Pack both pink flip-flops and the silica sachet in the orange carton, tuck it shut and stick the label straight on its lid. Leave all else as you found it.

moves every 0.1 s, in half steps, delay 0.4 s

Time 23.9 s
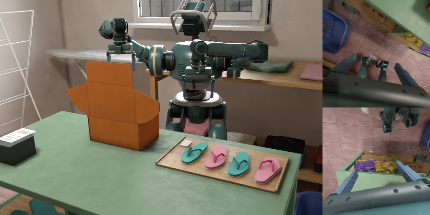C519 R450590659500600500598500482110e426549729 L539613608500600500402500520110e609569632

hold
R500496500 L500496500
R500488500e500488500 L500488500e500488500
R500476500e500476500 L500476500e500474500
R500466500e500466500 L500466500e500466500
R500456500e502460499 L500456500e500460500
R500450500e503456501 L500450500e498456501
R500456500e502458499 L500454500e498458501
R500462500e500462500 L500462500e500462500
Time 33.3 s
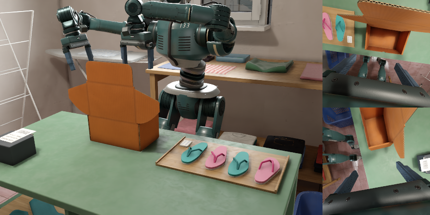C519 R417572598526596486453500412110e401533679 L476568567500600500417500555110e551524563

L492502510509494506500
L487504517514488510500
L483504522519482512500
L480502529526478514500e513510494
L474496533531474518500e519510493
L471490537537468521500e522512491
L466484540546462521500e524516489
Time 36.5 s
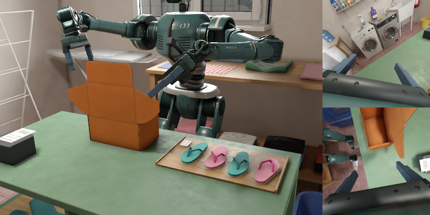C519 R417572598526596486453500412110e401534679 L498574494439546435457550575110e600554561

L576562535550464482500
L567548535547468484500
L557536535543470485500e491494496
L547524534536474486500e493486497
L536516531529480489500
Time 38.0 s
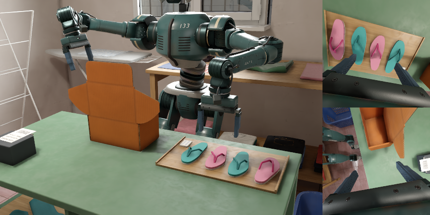C519 R417572598526596486453500412110e401534679 L545614509500600500412500547110e599554561

L499540503500502500460
L498540504498502501460
L498540504498500501464
L499540503
L499542503e494508499
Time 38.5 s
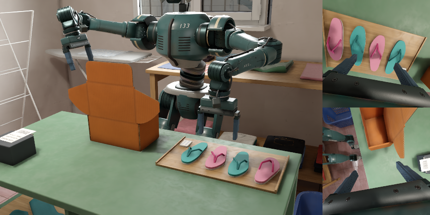C519 R417572598526596486453500412110e401534679 L545616509500600500412500547106e599556561

L498542501
L500542500
L500538500
L500522500
hold
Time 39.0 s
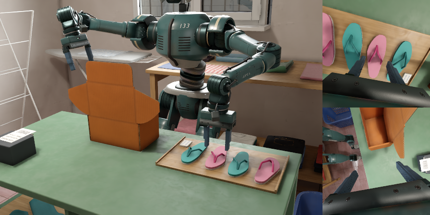C519 R417572598526596486453500412110e401533679 L544628510500600500412500548057e598559561

hold
L500498500500500500472
hold
hold
hold
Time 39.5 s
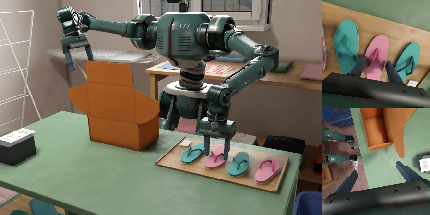C519 R417572598526596486453500412110e401533679 L544636510500600500412500548056e597562561

hold
hold
hold
hold
hold
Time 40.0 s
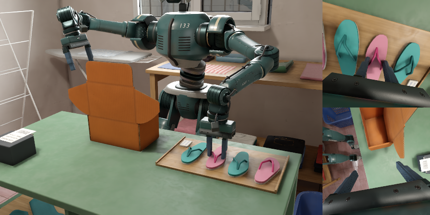C519 R417572598526596486453500412110e401533679 L544636510500600500412500548038e597562561

R502510485500500500460 L500474500500500500494
R503520467500500500460 L498446504500502500500
R486520452502500499460e514498451 L487436517500510500500
R466512439500500500460 L476438537502520499500
R457508435498500501460 L466444555502528499500
R460510440501500502460 L457454567500534500500
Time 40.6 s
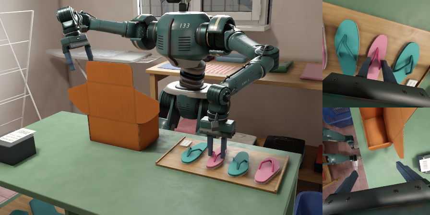C519 R417572597526596486453500412110e402534678 L544635510500600500412500548033e597561561

R468508454501500502460 L455458571500538500500e502482499
R480506468 L455458571502538499500e492480495
R489504486 L452460570502538499500
L449460570500538500500
L447464566500538500500
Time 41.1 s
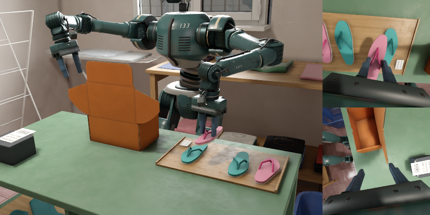C519 R409576581526596487453501412068e407534661 L537618521500600499424500565032e601556561

L443470560502536499500
L432480553502536499500
L423486546501538502500
L419492540501538502500e425490486
L414496536500538500500
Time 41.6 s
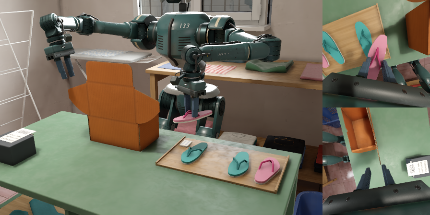C519 R406577577526596487453501412031e410535656 L523607540500600499452501588032e596552560

L411498535500536500500
L410500533500536500500
L410500533500538500500
L412500532498538501500
L412500532499536503500
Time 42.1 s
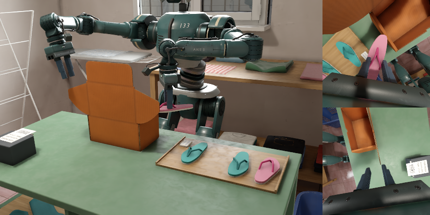C519 R406577577526596487453500412031e410535656 L502603553500600500486500599032e577551556

L410500533501536502500e412492522
L413500534500536500500
L418498531498534501500
L438498522499526503500
L464500514499516503500
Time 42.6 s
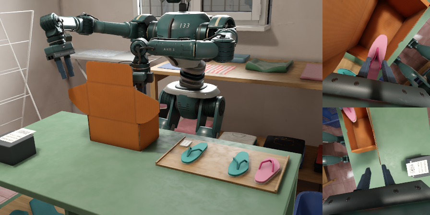C519 R406577577526596487453500412031e410535656 L477603562500600500522500598032e552551558

L483500506
L494500502500502500500
hold
hold
L498524497495498503500
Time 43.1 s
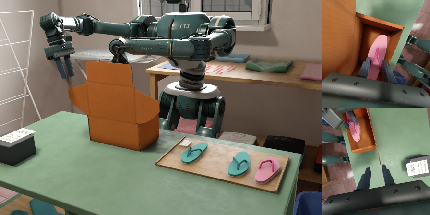C519 R406577577526596487453500412031e410535656 L459603569500600500547500588032e534551565

L495552492492498505500
L493570488487500506500
L491574486485500507500
L491566486485500507500e499522503
L490558485486500509500
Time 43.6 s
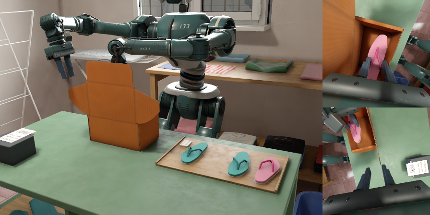C519 R406577577526596487453500412031e410535656 L458605569499600499548502588032e533551565

L489552483486500509500
L491554482485500507500
L492546484485500507500
L494538487488500507514
L497522492
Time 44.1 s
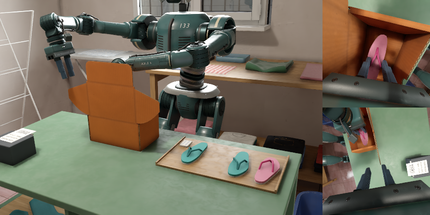C519 R406577577526596487453500412031e410535656 L455623565492599486547516587032e533559566

hold
L499500498
hold
hold
hold
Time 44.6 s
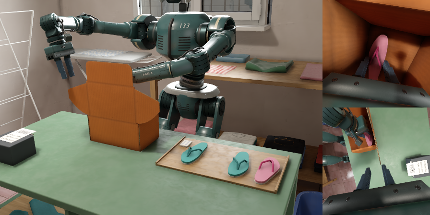C519 R406577577526596487453500412031e410535656 L453635562487596476546527585045e533565567

L504476507
L509448514500500500510
L512426519
L515414524502500499500e515452486
L525416524514500491500e510454489
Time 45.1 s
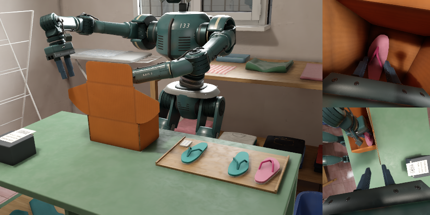C519 R406577577526596487453500412031e410535656 L453634562487596476546527585046e533565567

L536428520526498486500e517466489
L554450504525490487500e534476483
L573472485516482492500
L587486469511476495500
L594492462510472496500
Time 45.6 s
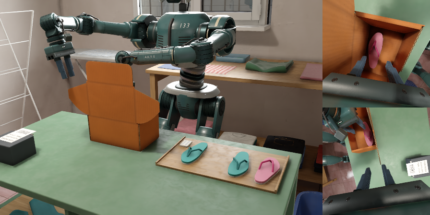C519 R406577577526596487453500412031e410535656 L458613568490598482546520586056e537555564

L596498461508472497500
L595498459508472497500
L594500457508472497500
L592502454508472497500e586496498
L589502451506470498500
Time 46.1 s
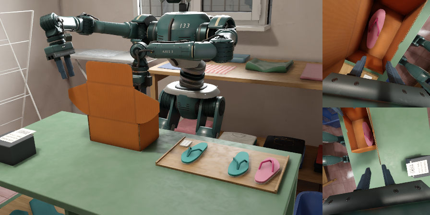C519 R406577577526596487453500412031e410535656 L480607561497600494529506596056e554552557

L586502445502468499500
L585506444499466498500
L583508440500466500500
L584508438500466500500
L584506438500466500500e556496517
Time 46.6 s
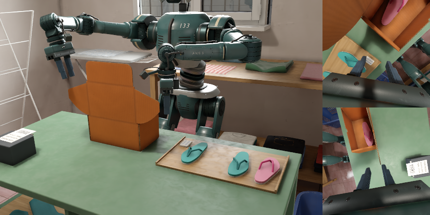C519 R406577577526596487453500412031e410535656 L503607550499600500504500600056e579552556

L582506439500468500500e548494517
L582508439500468500500e544496517
L580508440499468498500
L580506440499466498500
L582508439500466500500
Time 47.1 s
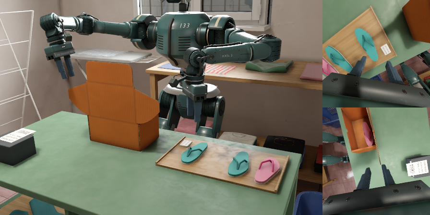C519 R406577577526596487453500412031e410535656 L529609532499600500469500595056e597553560

L582508439500468500500
L582508439500468500500
L582506439500466500500
L585508439499466498500
L581508441499468498500e496494498
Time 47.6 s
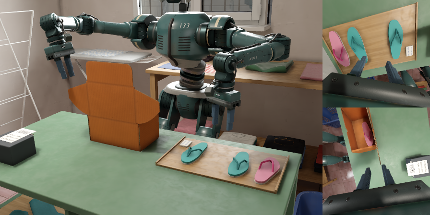C519 R406577577526596487453500412031e410535656 L552611515499600500440500580056e607553564

L573506444500470500500
L563504450498474501500
L544506468499482498500
L524502482499490498500
L509500492
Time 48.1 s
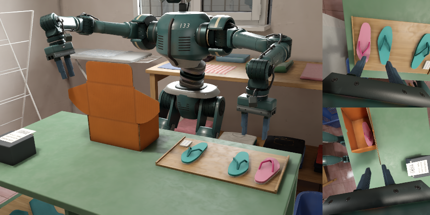C519 R406577577526596487453500412031e410535656 L574613498500600500419500558056e609553565

hold
hold
L499522498
L499546498
L499560498500502500500
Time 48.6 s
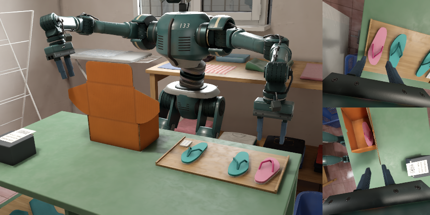C519 R406577577526596487453500412031e410535656 L583614492500600500412500548056e606553563

L501562497
L501556497
L500546500
L500540500
L500534500
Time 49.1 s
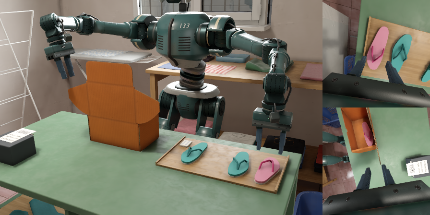C519 R406577577526596487453500412031e410535656 L583624492500600500413500549056e604557563

L500518500
L500506500
hold
L500500500500500500472
hold
